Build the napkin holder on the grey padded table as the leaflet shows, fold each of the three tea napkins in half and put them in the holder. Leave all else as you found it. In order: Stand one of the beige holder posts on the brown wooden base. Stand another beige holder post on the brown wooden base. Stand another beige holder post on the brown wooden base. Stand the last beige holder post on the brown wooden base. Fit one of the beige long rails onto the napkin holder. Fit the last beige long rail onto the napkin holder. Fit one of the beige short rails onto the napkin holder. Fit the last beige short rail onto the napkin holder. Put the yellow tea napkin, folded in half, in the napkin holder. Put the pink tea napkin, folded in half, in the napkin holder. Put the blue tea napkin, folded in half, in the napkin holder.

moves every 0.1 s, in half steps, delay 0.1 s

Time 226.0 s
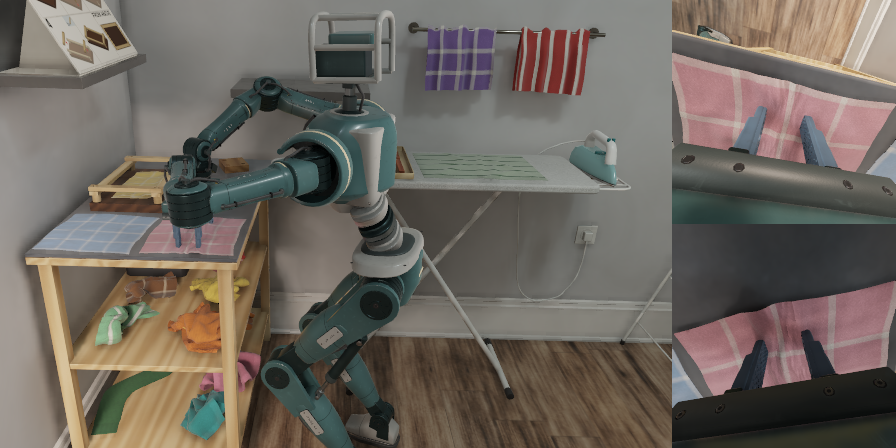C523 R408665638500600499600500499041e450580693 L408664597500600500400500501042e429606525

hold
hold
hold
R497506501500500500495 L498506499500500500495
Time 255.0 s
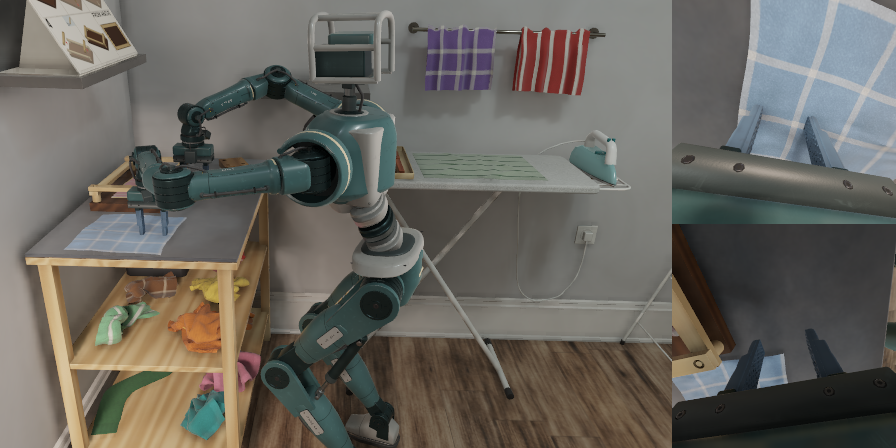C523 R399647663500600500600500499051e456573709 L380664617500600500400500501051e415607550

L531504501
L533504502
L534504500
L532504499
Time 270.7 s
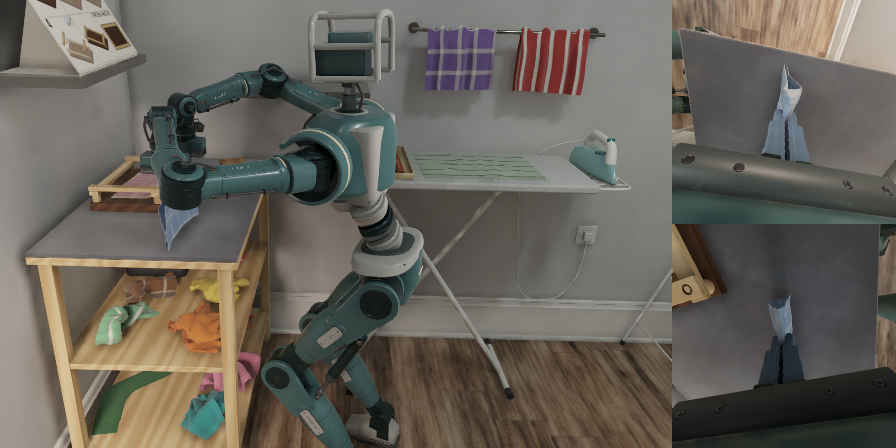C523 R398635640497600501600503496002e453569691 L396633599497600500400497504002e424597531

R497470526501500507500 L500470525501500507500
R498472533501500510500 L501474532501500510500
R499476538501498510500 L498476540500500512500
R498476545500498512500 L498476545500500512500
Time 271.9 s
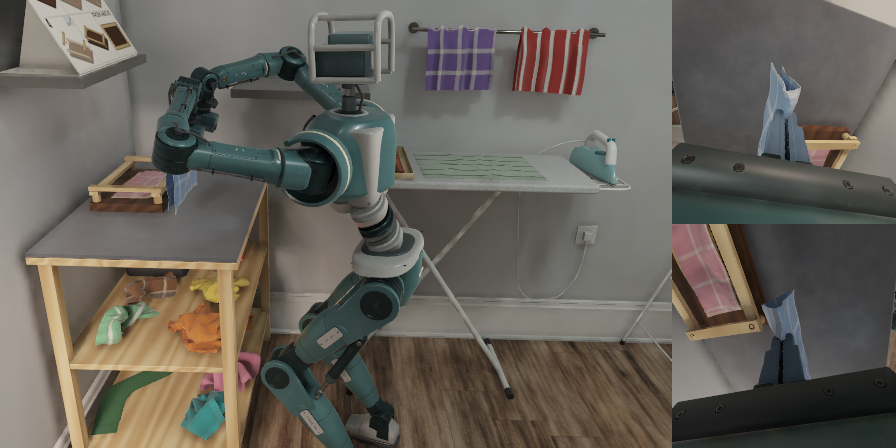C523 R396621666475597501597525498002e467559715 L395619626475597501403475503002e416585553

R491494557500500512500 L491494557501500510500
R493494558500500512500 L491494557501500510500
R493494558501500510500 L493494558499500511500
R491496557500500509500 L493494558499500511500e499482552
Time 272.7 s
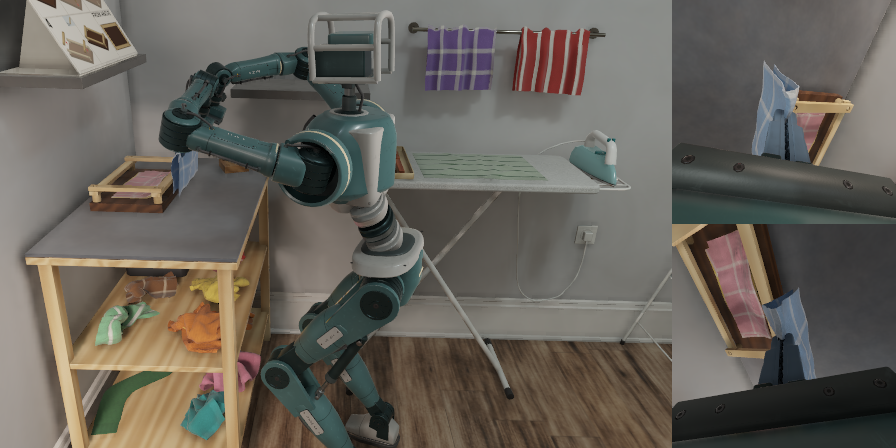C523 R393618691460592501592540498002e478562732 L392616651460592501408460502002e414580576

R486496550500500509500 L488494551500500512500
R486496547499500511500 L486496547500500512500
R482498545500500512500 L480496544501498510500
R479498543501500510500 L480498541500498509500
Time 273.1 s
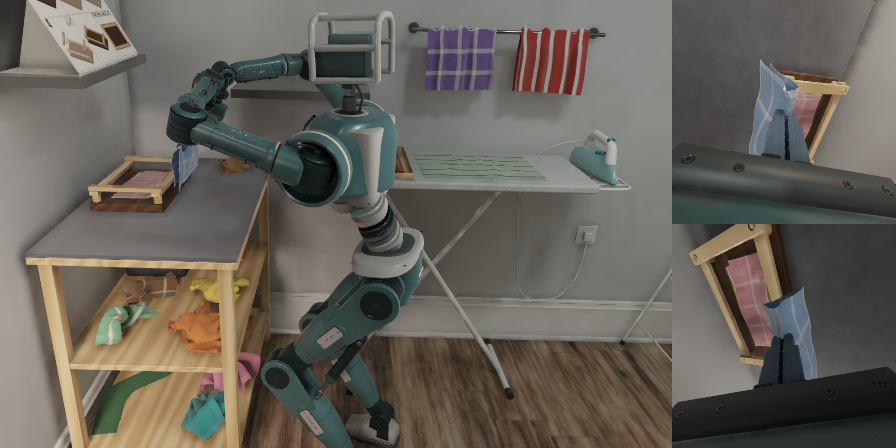C523 R391617702454589501589546499002e483563737 L390615662453588501412453501002e415579587

R477496542501500510500 L480498541499500511500
R479496539499500511500 L479496539500500512500
R481498535500500509500 L481496535501500510500
R482498529501500507500 L484498530501500507500
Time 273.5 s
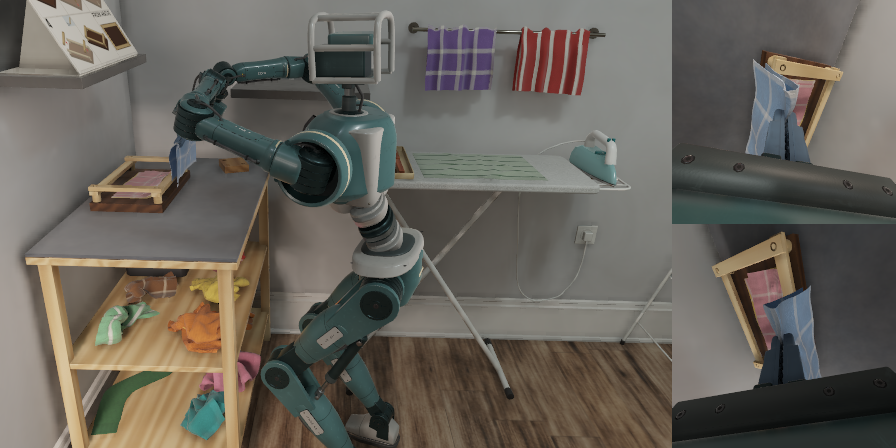C523 R386616712447585501585553499002e485566741 L386615671447585500415447500002e417579596

R487498520501500507500 L488500521502500505500
R493498512 L493500512500500504500
R497500505
R499500502 L499498502
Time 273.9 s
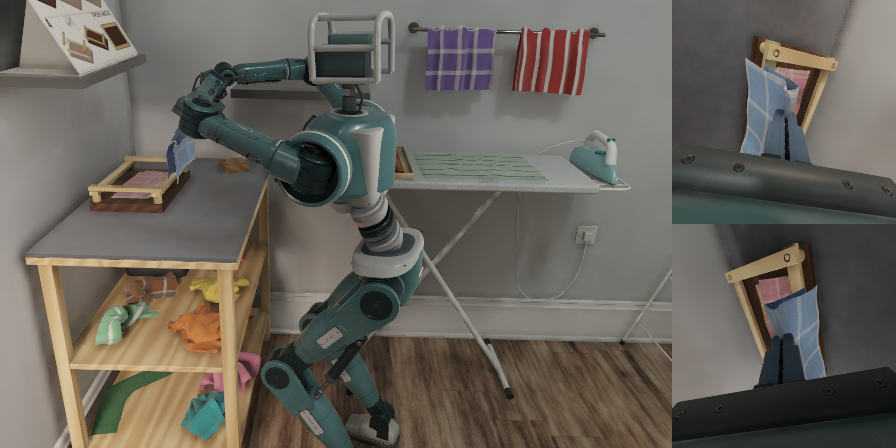C523 R384616716443582501582557499002e485568742 L383615676444583501417444500002e419579601

hold
hold
hold
hold
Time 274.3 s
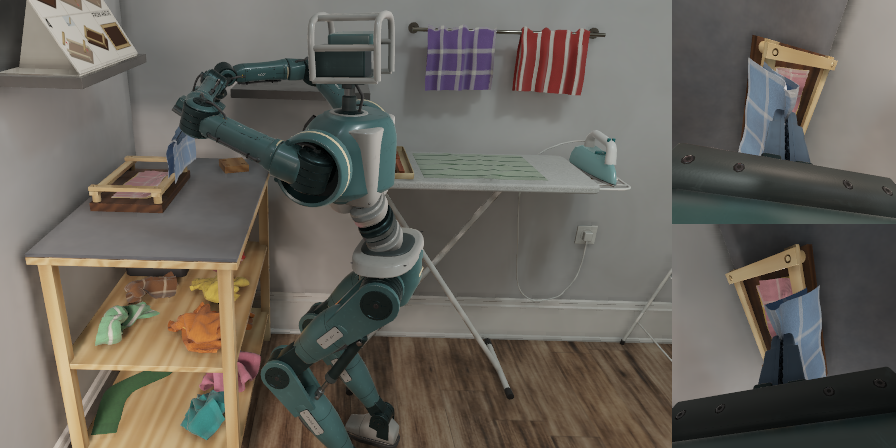C523 R383616717443582501582557499002e485568742 L383614676443582500418443500002e419579601

hold
R496500500499500502500 L496500500
R490500501 L490500501501500503500
R480500503500500504500 L480502503502500505500
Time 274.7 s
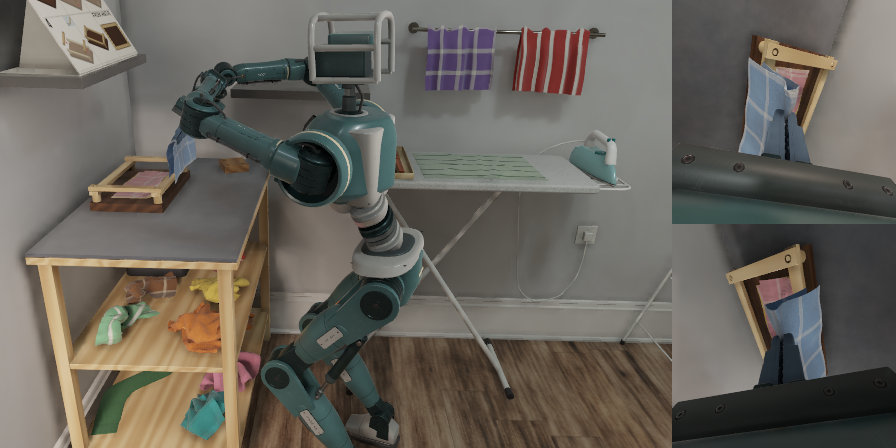C523 R383616717443582501582557499002e485568742 L383614676443582500418443500002e419579602

R471500502500500509500 L471502502500500509500
R464500503500500512500 L464502503499500511500
R460500506500500512500 L460500506499500511500e504498509
R459500505500498512500 L459500507500502512500
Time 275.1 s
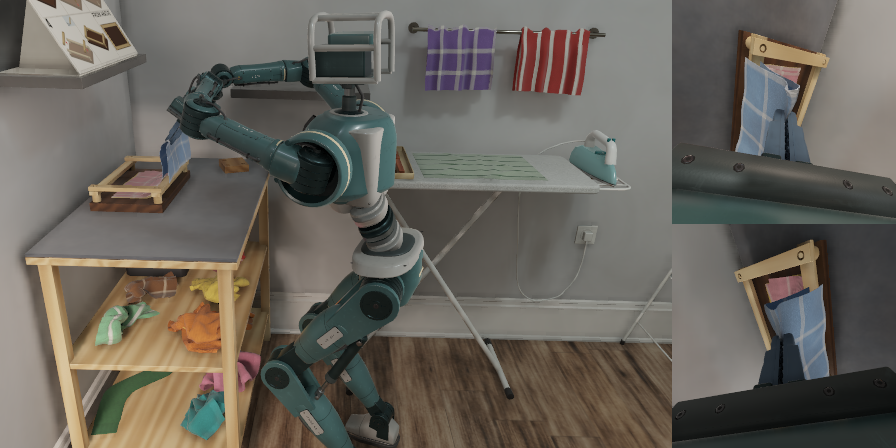C523 R377616717439579501579561499002e483570741 L377615677438579500421438500002e419580602

R459500505500498512500 L460498506500502512500
R459500505499500511500 L459500505500500512500
R459500505499500511500 L459502505500500512500
R460502506500500512500 L461504504500500509500
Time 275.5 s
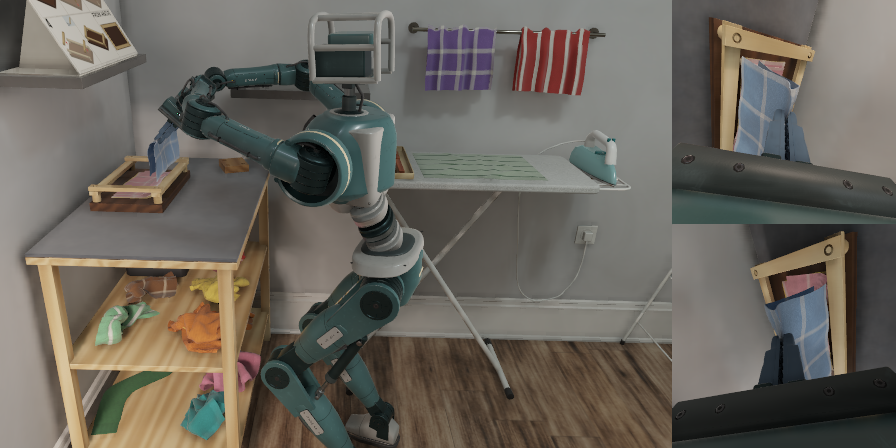C523 R369616718433574500574567500002e478572739 L369614678433574501426433501002e420580604

R463504505500500509500 L464504503501500507500
R464506503501500507500 L464506503501500507500
R465510501500500504500 L463510500499500506500
R465510501500500504500 L465512501500500504500
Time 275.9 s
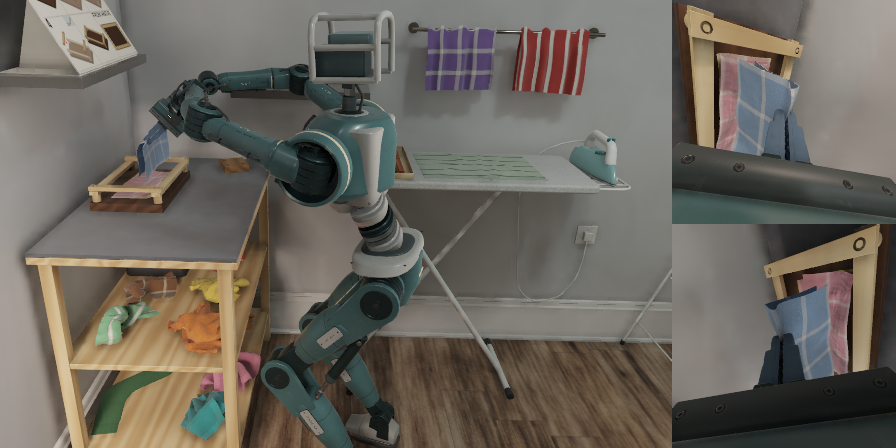C523 R361617720428570500570572499002e473576736 L361615679429570501430429500002e420583607

R467512502500500504500 L467512502
R467512502 L470512501500500504500
R468512501500500504500 L468514501
R468512501 L468514501501500503500
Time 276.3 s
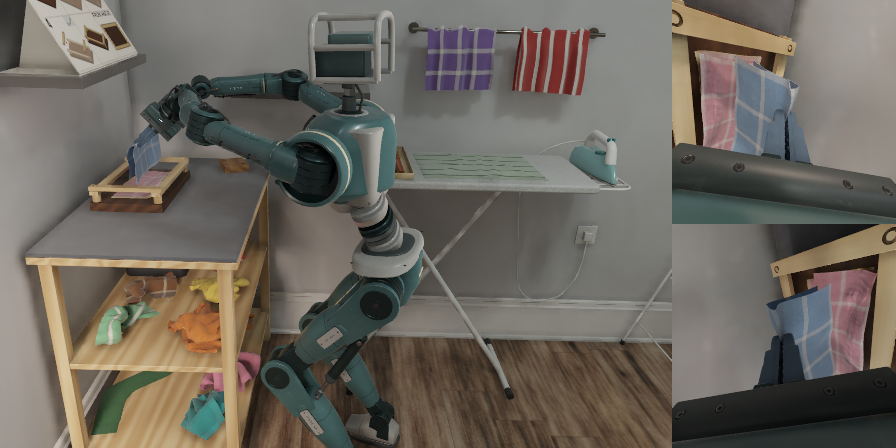C523 R353620720426568500568574500002e468580733 L353618680426567501433426500002e421586609

R467512502501502503500 L468512501500500504500
R468514501501500503500 L468512501
R468512501500500504500 L467512502501500503500
R471510502 L470510501501500503500
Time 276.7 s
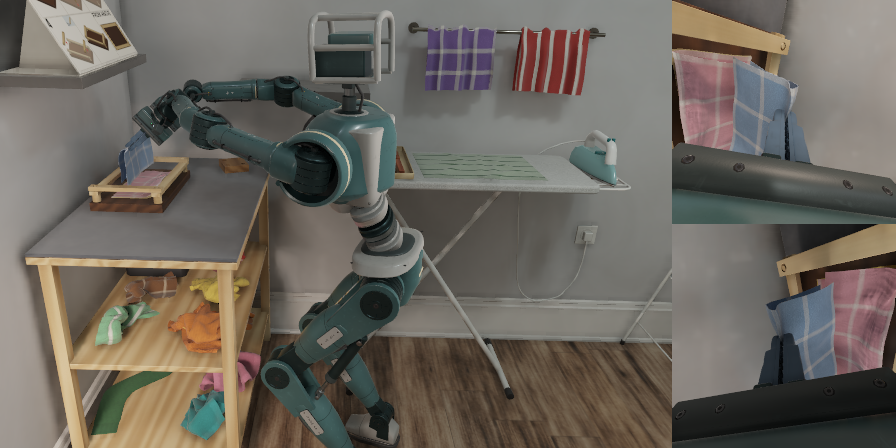C523 R346623720425566500566575500002e462584727 L345621680425566501434425500002e422590613

R474508502501500503500 L477510501
R481506501501500503500 L484506500499500502500
R490506501 L490504501499500502500
L495502502
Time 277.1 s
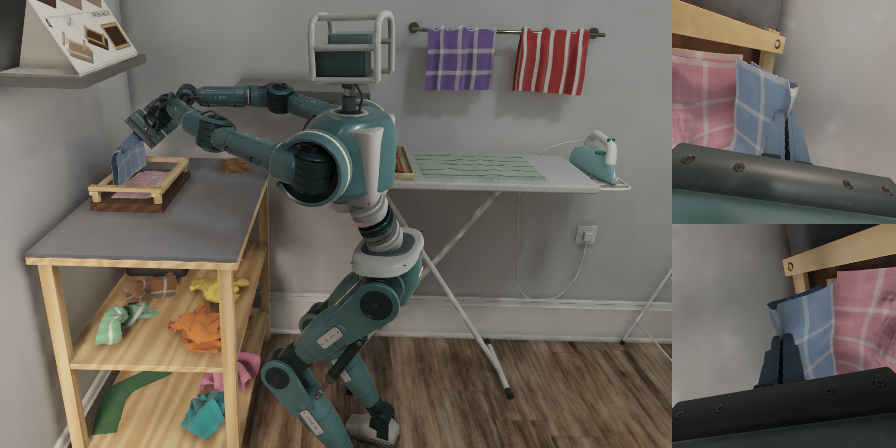C523 R340625721424565500565576500002e457589722 L340623680424565501435424500002e425593618

R498500499
hold
R500500500
hold
